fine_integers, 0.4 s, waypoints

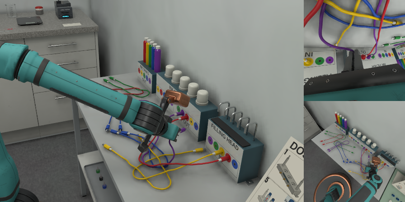R 621 -35 77, 57 45 -68, -62 78 0, 3. Camera 240 -906 710, 29 84 -46, 95 -32 2
62051,-3483,7718,-7697,22202,3354,326

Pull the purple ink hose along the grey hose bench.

57533,-8609,13782,-1702,22031,817,27
